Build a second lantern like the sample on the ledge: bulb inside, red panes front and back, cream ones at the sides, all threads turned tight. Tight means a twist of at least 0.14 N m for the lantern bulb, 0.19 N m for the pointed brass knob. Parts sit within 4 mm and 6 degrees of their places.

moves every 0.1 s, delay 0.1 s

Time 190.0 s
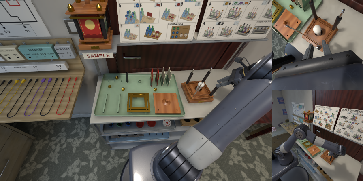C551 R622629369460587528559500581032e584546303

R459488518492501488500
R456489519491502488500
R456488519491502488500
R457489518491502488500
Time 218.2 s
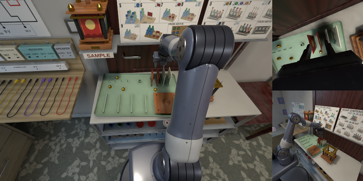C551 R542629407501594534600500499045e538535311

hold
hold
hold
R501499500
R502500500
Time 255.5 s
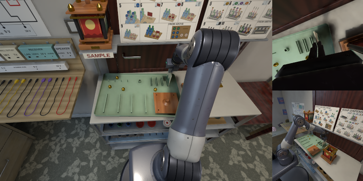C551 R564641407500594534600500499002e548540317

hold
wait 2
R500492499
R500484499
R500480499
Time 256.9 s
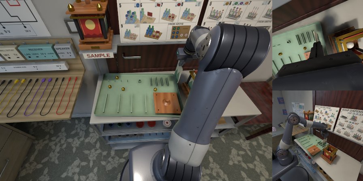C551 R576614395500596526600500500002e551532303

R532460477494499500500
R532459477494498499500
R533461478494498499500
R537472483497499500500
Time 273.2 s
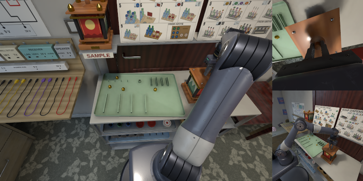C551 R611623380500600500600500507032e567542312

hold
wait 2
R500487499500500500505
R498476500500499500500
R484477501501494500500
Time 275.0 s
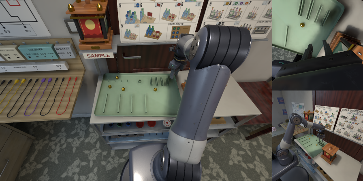C551 R558634386501600500572499569037e544536312

R458530503500484500500
R462530503500486501500
R468531502500488501500
R481529501
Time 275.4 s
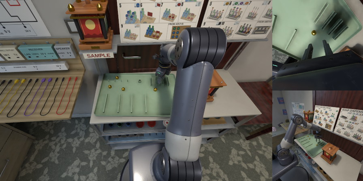C551 R540648387501600500555500583037e537541319

R494524500501498500500
R500514499
hold
hold
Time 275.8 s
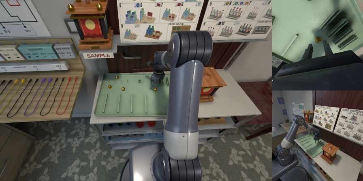C551 R537656388501600500552499586037e536543322

R501499500
R501501500
R501508499500500501500
R502516498
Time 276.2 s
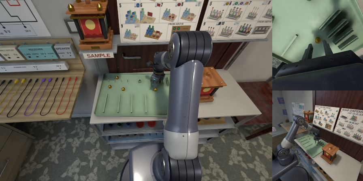C551 R537658388500600500552500586037e537544323

R502521499
R501522499
R500518499
R500512499
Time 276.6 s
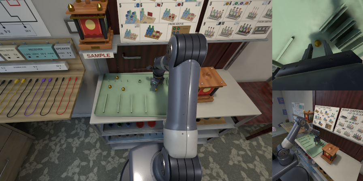C551 R537667387500600500552500586037e537548327

R500506499
hold
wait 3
R501499500
hold
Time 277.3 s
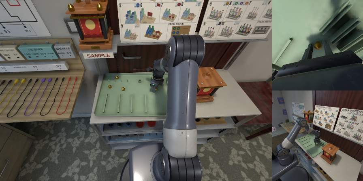C551 R537669387500600500552500586037e537549328

R502499500
hold
hold
R500499499
R500499499500500500463
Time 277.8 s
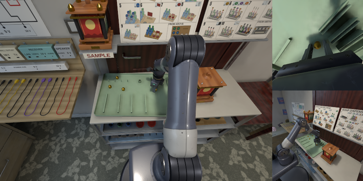C551 R538669388500600500552500586037e537549328

hold
hold
hold
hold
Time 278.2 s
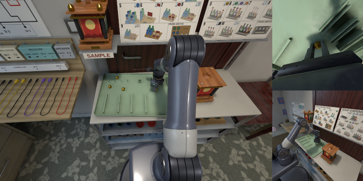C551 R538668388500600500552500586024e537549328

hold
R504491493500499500500
R510481486500497500500
R522473484500492500500
R531469486499488500500
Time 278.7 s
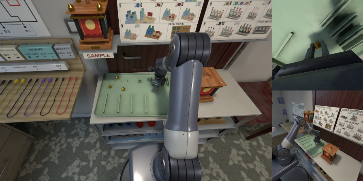C551 R542662383500600500546500589023e539544323

R536466487499487500500
R536466487500487500500
R535467487500487500500
R535467487500487500500
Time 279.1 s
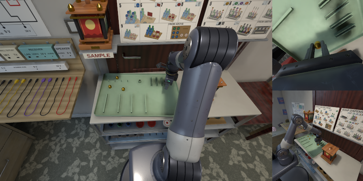C551 R557648378499600500528500596023e545536312

R536466488500486499500
R536467488500486499500
R535467488499487500500
R535467487499487500500
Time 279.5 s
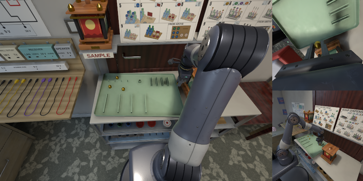C551 R573633373499600500508500600023e550532303

R535468487500487499500
R537469487500486499500
R539473486500485500500
R538481487500486500500
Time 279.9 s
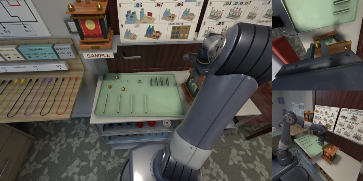C551 R589620367500600500487500599023e553530297

R530494490500489500500
R519505494500493499500
R508506497500497499500
hold
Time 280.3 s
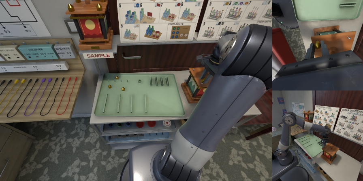C551 R598620364500600500475500597023e556530297

R500500499500500500500
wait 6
R499503499
R498507499
R498508500
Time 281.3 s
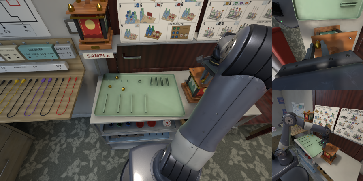C551 R597621364500600500475500597023e557531297

R499506500
R500503499
hold
hold
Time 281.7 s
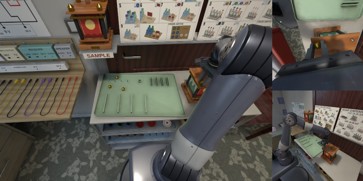C551 R597624364500600500475500597023e557531298

hold
R501501500
R501502500500504500500
R502501500500522500500
R502500500500543500500
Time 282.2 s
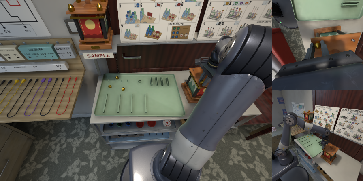C551 R597624364499600500481500598023e557531298

R502500500500553499500
R502500500500555499500
R502500500500555500500
R502500499500555500500
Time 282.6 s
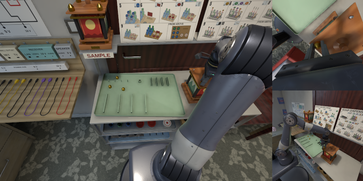C551 R597624364500600500555500584023e557531298

R502500499500555500500
R502500499500556500500
R501500499500554500500
R501500498500555500500
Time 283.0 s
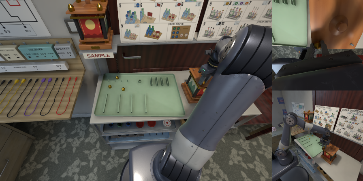C551 R598624364500600500598500517023e557531298

R501500498500555500500
R501500498500555500500
R500500498500555500500
R500500498500554500500
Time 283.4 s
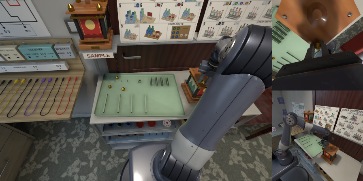C551 R598624364500600500580500440023e557531298

R500500498500554500500
R500500499500555501500
R500500499500555501500
R499500499500554500500
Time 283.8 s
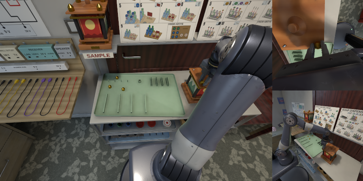C551 R598624364500600500511500401023e558531298

R499500499500554500500
R499500500500554500500
R499500500500554500500
R499500500500555500500
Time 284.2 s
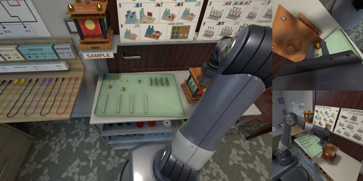C551 R598624364500600500436500423023e557531298

R500500500500554500500
R500500501500554500500
R500500501500555500500
R500500501500551500500
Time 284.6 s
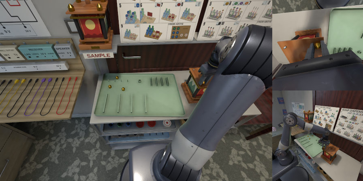C551 R598624364500600499400500494023e557531298

R500500501501532500500
hold
R501500501
hold
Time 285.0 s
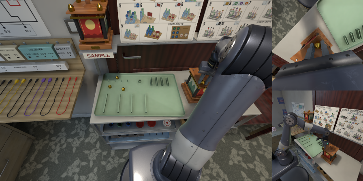C551 R597624364500600500405500533023e557531298

R501500501500500500510
R501500501500500500507
hold
hold
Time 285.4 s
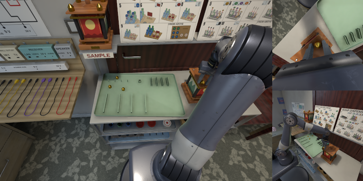C551 R598624364500600499406500533030e557531298

R500500499500496500500
R500500499500477500500
R500500499501457500500
R500499500501448500500
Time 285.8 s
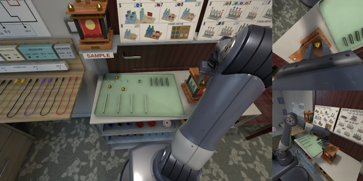C551 R598625364500600499401500510030e557531298

R500499500500447500500
R500499500500446500500
R500500499500446500500
R500500499500447500500
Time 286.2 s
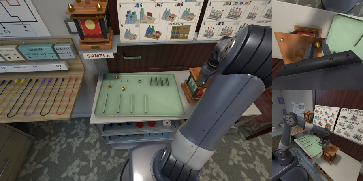C551 R598624364500600500424500435030e557531298

R500499499500447500500
R500499500500446500500
R500499500500446500500
R499500499500446500500
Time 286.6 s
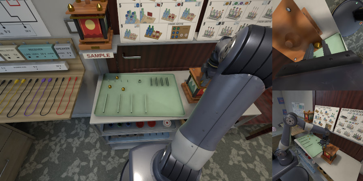C551 R598624364500600500494500400030e557531298

R499500499500447500500
R500499499500446500500
R501499500500446500500
R500500500500446500500
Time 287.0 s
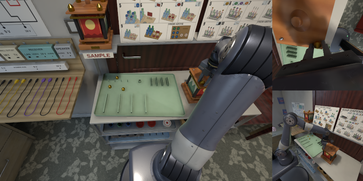C551 R598624364500600500568500426030e557531298

R500500499500447500500
R500499499500446500500
R500499499500446500500
R500500500500447500500
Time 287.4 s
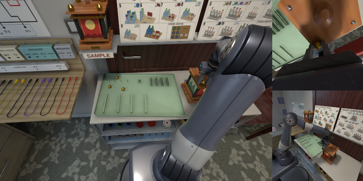C551 R598624364500600500600500498030e557531298

R500500500500447500500
R500499500500447500500
R500499499500446500500
R500500499500446500500
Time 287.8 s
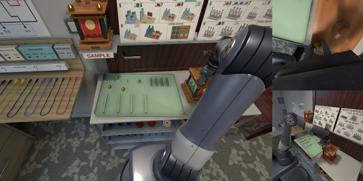C551 R598624364500600500571500570030e557531298

R500500499500446500500
R499500499500446500500
R499499500500447500500
R500499500500447500500
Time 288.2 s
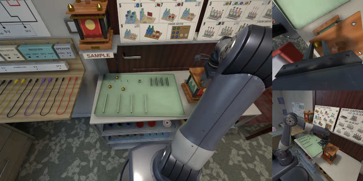C551 R598624364500600500498500600030e557531298

R500499499500451500500
R500500499501469500500
R500500499501488500500
R500499499500498500500
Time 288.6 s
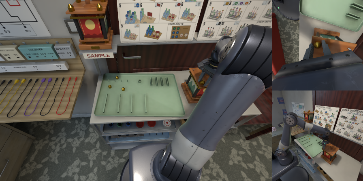C551 R598624364500600500444500583030e557531298

R500499500
hold
hold
hold
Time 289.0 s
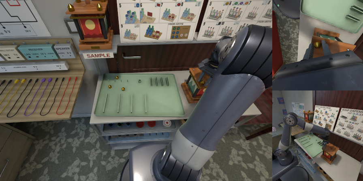C551 R598624364500600500444500583030e557531298

R500500499500500500487
hold
hold
hold
R500499499500512500500
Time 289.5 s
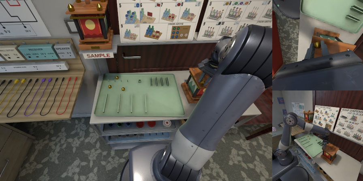C551 R598624364500600500443500582024e557531298

R500499499500534500494
R500499499500549500500
R500499499500553500500
R500499500500553500500
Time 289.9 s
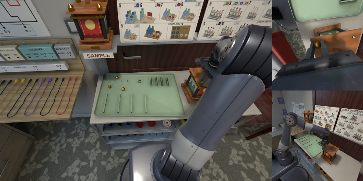C551 R598624364500600500503500600024e557531298

R500499500500554500500
R500499500500554500500
R500499500500554500500
R500499500500553500500
